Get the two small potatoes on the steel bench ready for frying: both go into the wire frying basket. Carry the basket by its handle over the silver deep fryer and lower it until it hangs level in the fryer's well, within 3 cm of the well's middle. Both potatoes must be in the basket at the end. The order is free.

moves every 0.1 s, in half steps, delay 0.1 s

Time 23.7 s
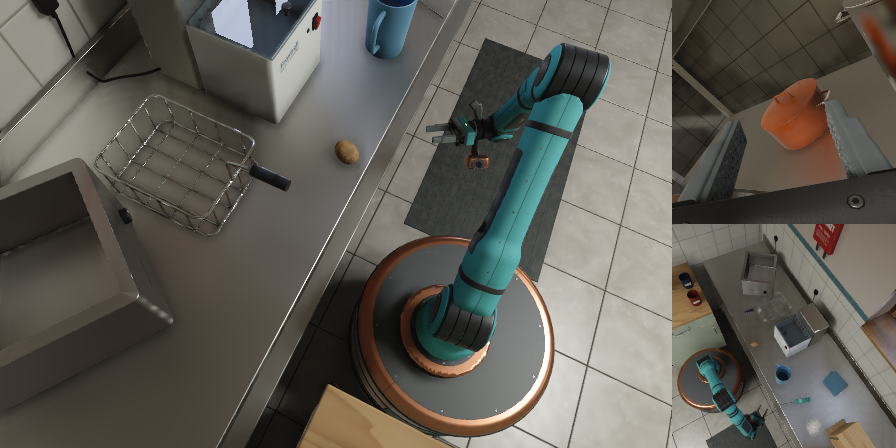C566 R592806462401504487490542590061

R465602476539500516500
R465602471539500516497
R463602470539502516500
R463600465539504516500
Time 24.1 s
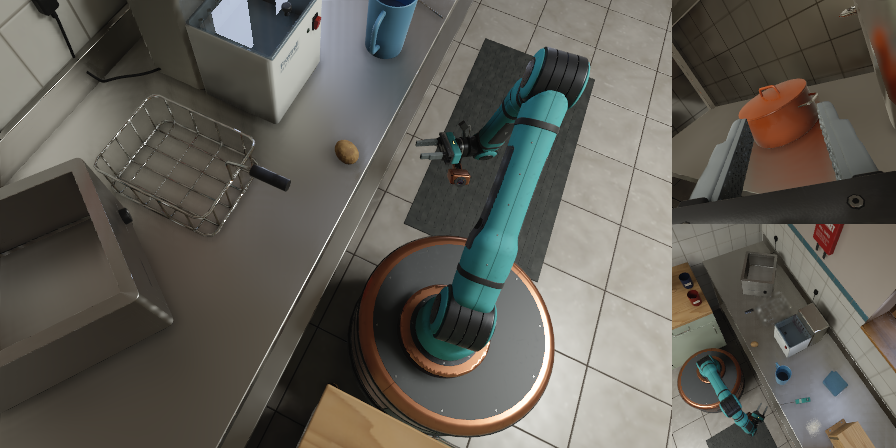C566 R586825457401495487486516598050

R460598462539506516500
R460592458538506515500
R459590453538508515500
R458584449537510513500
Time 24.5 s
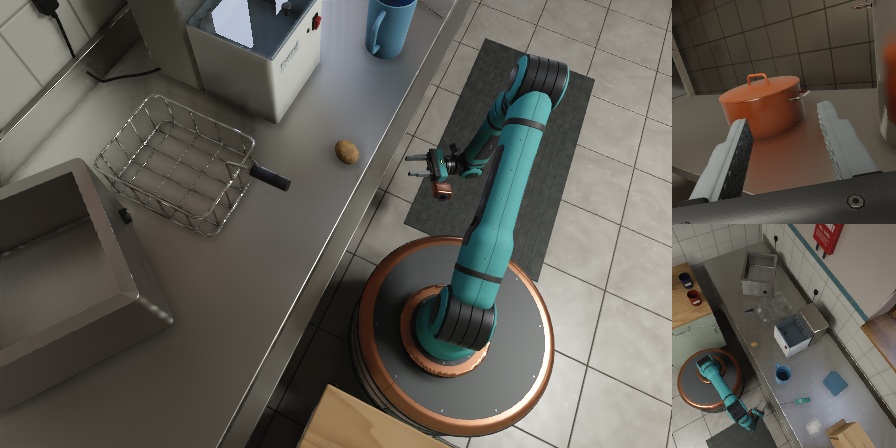C566 R580839452401489488488496599050

R456582445537512513500
R455576441535512512500
R454572437534512513500
R453568435533512511500
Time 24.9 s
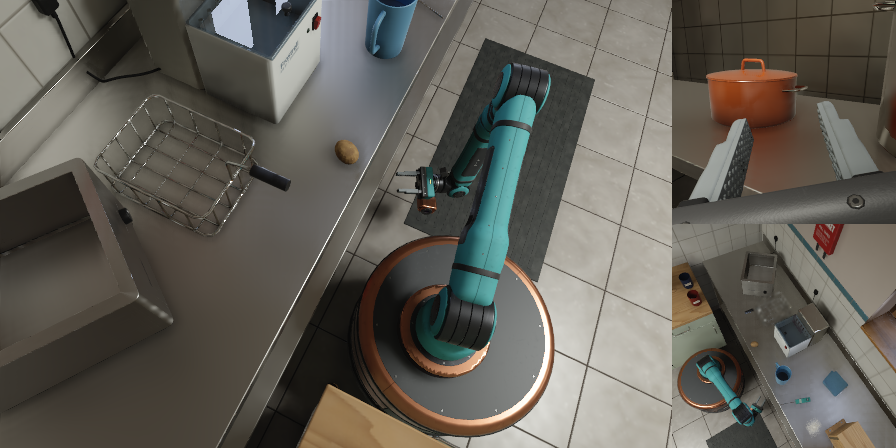C566 R573853443402483491496475597050

R454564432530510511500
R451560429527510510500
R450556427524508510500
R448552424520506508500
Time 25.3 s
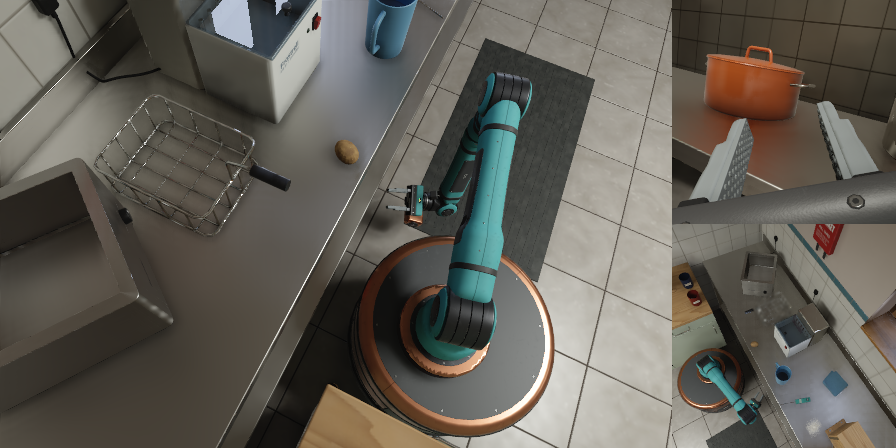C566 R565864431403477494504459591050

R446546421516504508500
R442536419511500509500
R438528421508496511500
R436518425504492512500
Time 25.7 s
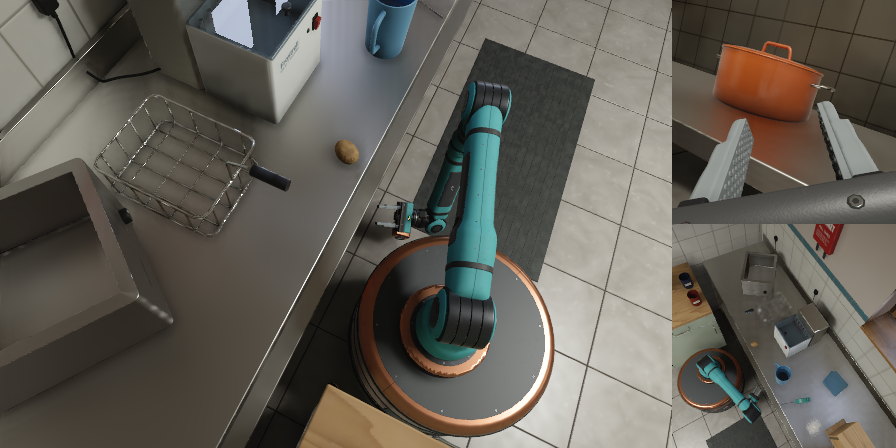C566 R556871419404472494508451587050

R439510428501488512500
R443504435498488511500
R451500442497486510500
R462498454497490510500
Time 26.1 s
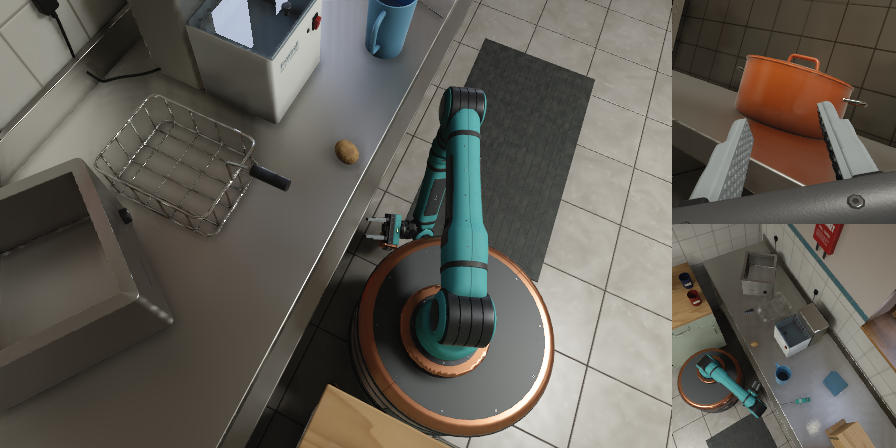C566 R545873406407465487506452587050

R474496467497492507500
R484498482
hold
hold
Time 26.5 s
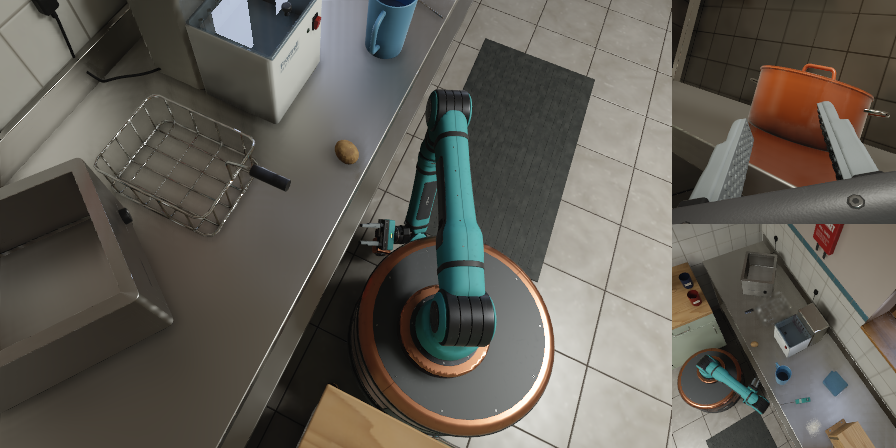C566 R542873402409462484505453588050

hold
hold
R496496495500498500492
R492496489501496502500
R482492478502492506492
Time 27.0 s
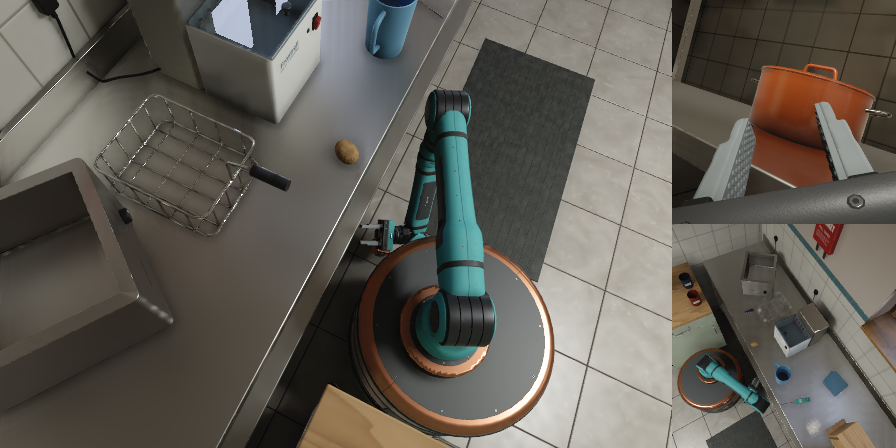C566 R542873402409462484504453588042

R473492465503488508500
R463490452503484510496
R455488441504482512500
R451486435503480515500
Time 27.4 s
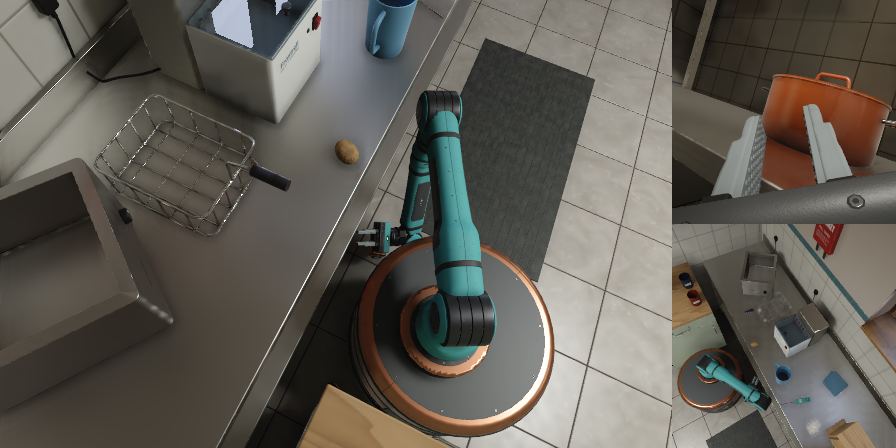C566 R538872397411459478501452588030

R450486430502478513500
R453488431503478510500
R454490429501480509500
R455492434500480507500
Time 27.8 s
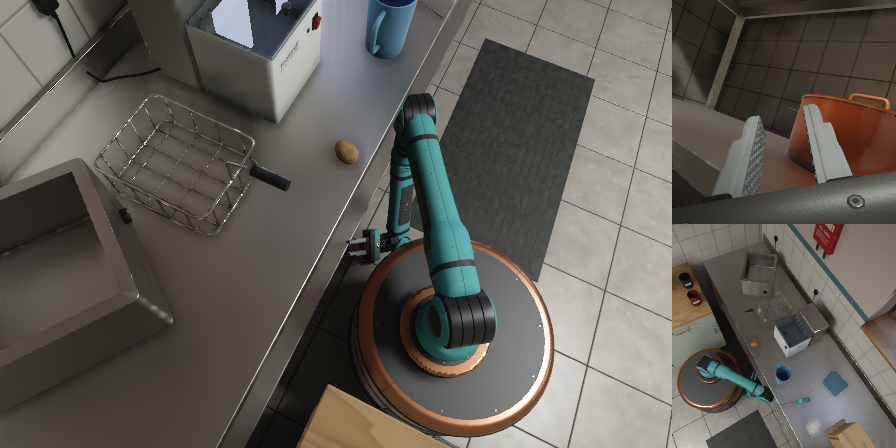C566 R529870384419453466493450587030

R455492434498480504500
R457492437498480501500
R460492438497480500500
R465492441495480496500
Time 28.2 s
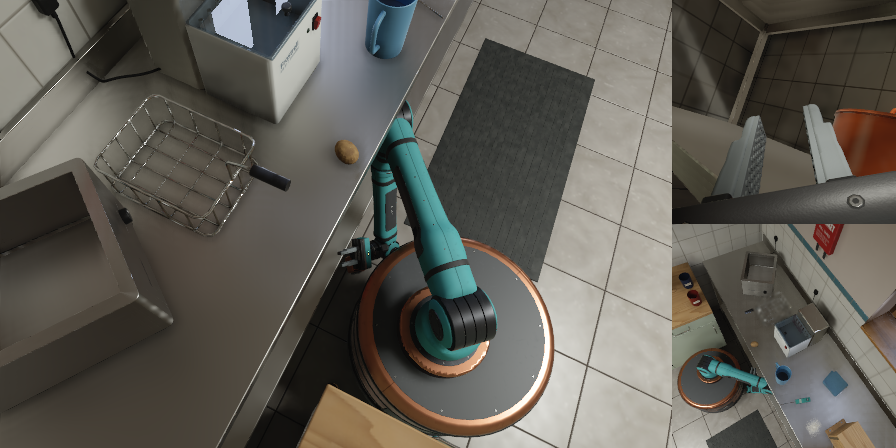C566 R523869375423451459486451586030

R468494445494480495500
R470494448494482492500
R471496452493482490500
R498496497500498503500
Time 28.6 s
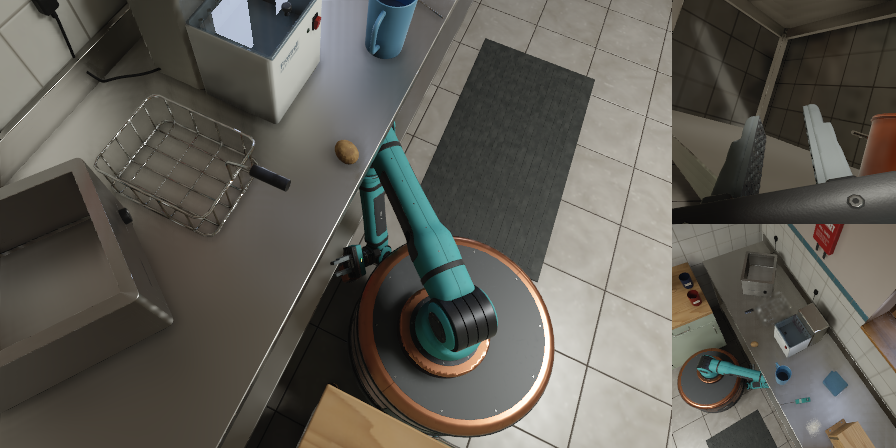C566 R518869367426451454477454586030

hold
hold
hold
hold
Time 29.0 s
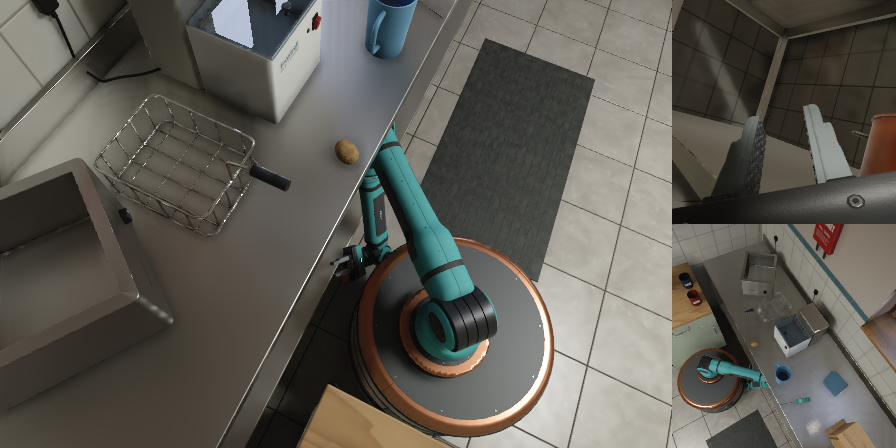C566 R518868366426451453477454586030

R503494498501498502500
R506488495501498504500
R509482491502494506500
R509478486500492507500
R508478480500490507500
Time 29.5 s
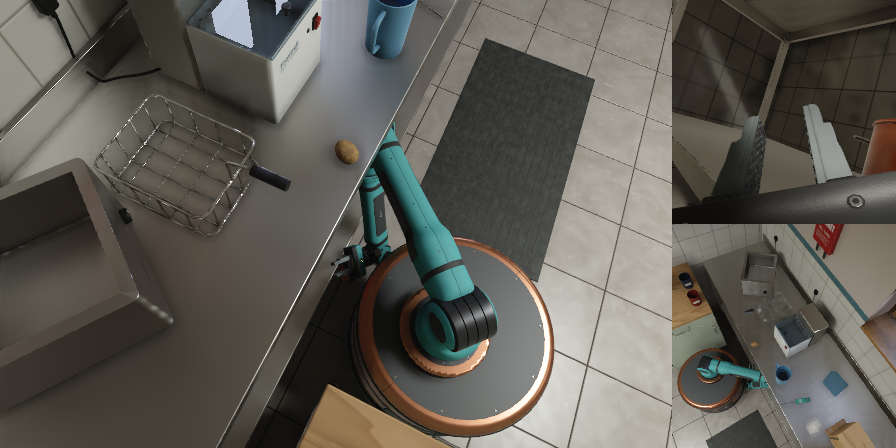C566 R519867365428449452476453585030

R504478475499488506500
R497482472498486501500
R495486472499486498500
R493490473496486495500
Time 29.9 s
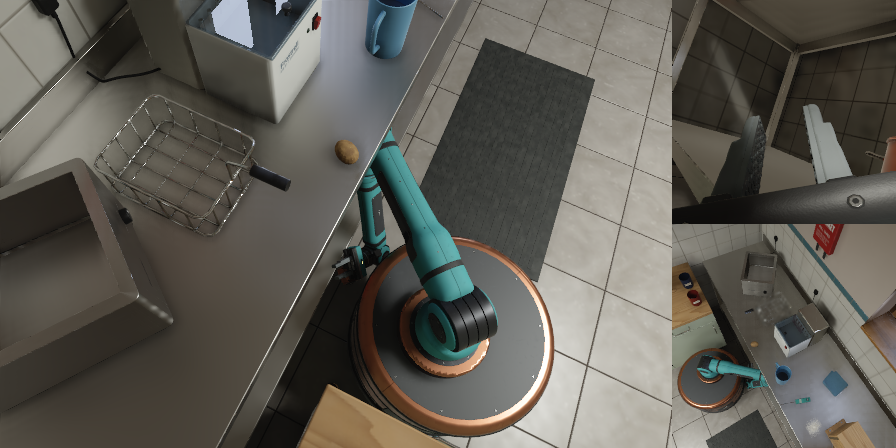C566 R519864361433448447471453583030

R494492477495486494500
R493494480494484492500
R494494482491484491500
R493492483491486491500
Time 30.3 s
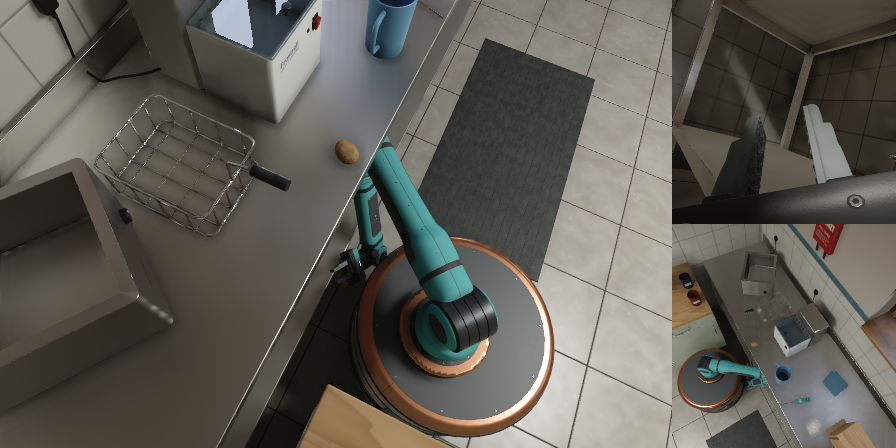C566 R518863358436449443463456582030

R493490483489486491500
R491488484489488491500
R492486486486488491500
R492484489486490491500
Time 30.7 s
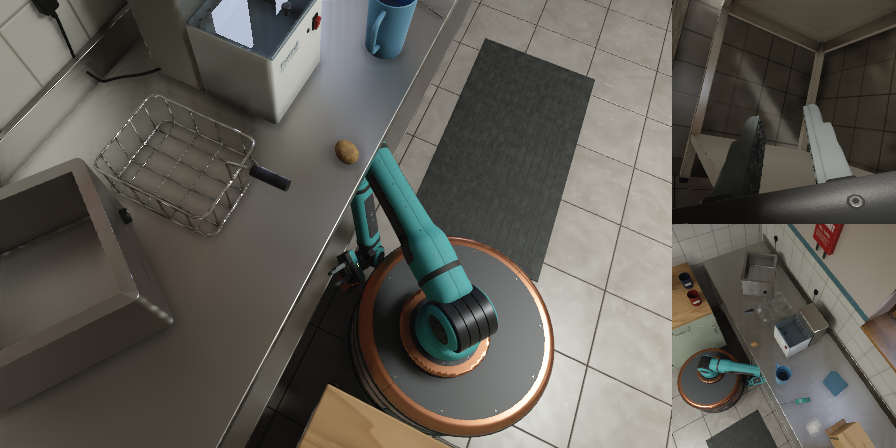C566 R517862355437449442455463581030

R490484490486490491500
R487484485489490491500
R484488477491492491500
R482494468497492492500
